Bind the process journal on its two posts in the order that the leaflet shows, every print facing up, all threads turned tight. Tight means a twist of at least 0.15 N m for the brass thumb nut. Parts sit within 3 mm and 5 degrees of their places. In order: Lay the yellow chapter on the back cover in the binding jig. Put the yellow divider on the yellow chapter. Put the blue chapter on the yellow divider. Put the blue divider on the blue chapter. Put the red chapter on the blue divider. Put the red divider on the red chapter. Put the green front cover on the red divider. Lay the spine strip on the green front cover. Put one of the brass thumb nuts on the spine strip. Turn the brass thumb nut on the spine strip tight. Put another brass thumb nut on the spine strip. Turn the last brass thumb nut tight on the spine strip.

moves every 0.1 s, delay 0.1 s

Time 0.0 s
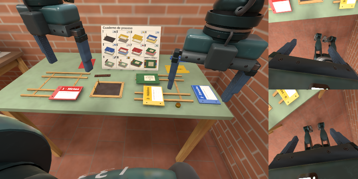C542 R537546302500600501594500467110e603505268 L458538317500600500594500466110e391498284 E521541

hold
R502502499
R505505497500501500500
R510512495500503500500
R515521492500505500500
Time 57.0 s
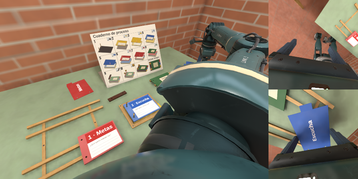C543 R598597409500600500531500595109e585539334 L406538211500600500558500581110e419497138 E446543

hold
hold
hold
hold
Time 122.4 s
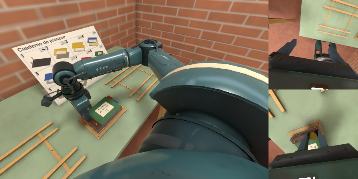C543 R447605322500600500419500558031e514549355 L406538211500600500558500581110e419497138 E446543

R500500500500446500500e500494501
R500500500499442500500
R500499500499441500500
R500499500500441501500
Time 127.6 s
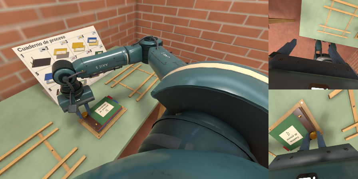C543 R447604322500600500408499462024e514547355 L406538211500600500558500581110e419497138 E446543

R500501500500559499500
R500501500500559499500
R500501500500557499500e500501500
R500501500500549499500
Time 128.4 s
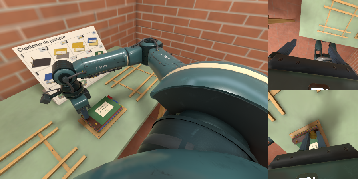C543 R447604322500600500434500575024e514548355 L406538211500600500558500581110e419497138 E446543

hold
R500501500500500500510
R500501500500500500508
hold
hold
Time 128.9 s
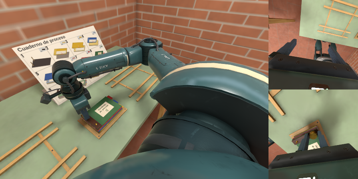C543 R447604322500600500434500576032e514548355 L406538211500600500558500581110e419497138 E446543

R500500500500491500500
R500500500500477500500
R500500500500463500500
R500500500500450500500
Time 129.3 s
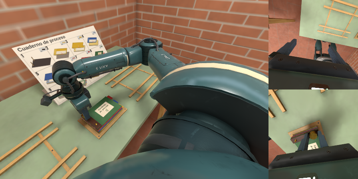C543 R447604322500600500419500558032e514548355 L406538211500600500558500581110e419497138 E446543

R500500500500443500500e500494501
R500499500499441500500
R500499500499441501500
R500500500500441501500
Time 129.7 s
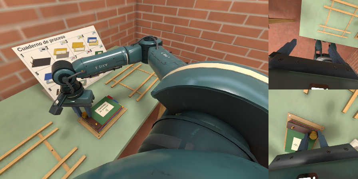C543 R447604322500600499403500477032e514546355 L406538211500600500558500581110e419497138 E446543

R500500500500441500500
R500500500500441500500
R500500500500441501500e499494500
R500500500500441501500
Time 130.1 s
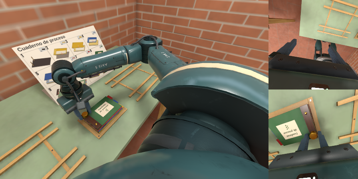C543 R447604322500600500457500410032e514545355 L406538211500600500558500581110e419497138 E446543

R500500500500441500500
R500500500500441500500
R500500500499441500500
R500500500499441500500
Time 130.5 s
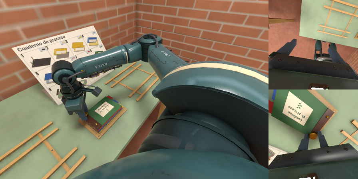C543 R447604322500600500543500410032e514545355 L406538211500600500558500581110e419497138 E446543

R500500500500441501500
R500499500500441501500e500496500
R500499500500442500500
R500500500500441500500
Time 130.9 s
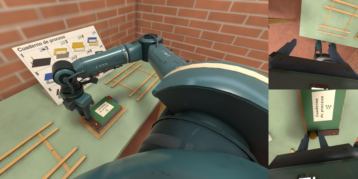C543 R447604322500600500597500477032e514544355 L406538211500600500558500581110e419497138 E446543

R500501500499441500500
R500500500499441500500
R500500500500441500500e498494500
R500500500500441500500
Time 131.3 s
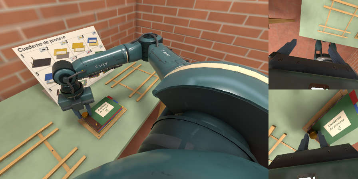C543 R447604322500600499579500561032e514543355 L406538211500600500558500581110e419497138 E446543

R500499500500441501500
R500500500500441501500
R500500500500447500500
R500500500500456500500
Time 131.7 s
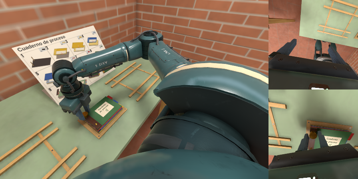C543 R447604321500600500503500600032e514542355 L406538211500600500558500581110e419497138 E446543

R500500500500470500485
R500500500500487500500
hold
hold
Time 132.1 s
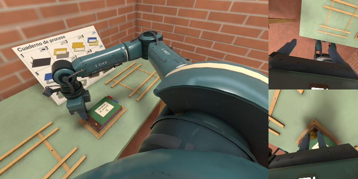C543 R447604322500600500467500594024e514542355 L406538211500600500558500581110e419497138 E446543

R500500500500508500500
R500501500500522500500
R500501500500538500490
R500501500500550500500e500499500
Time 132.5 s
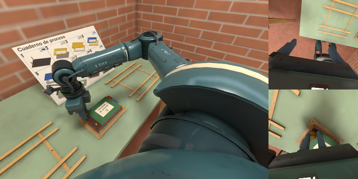C543 R447604322500600500489500599024e514543355 L406538211500600500558500581110e419497138 E446543

R500501500500557499500
R500501500500559499500
R500501500500559499500
R500501500501559500500
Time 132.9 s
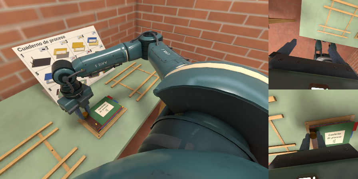C543 R447604321500600499568501573024e514543355 L406538211500600500558500581110e419497138 E446543

R500501501501559500500e500499500
R500501501500559499500
R500501500500559499500
R500501500500559499500
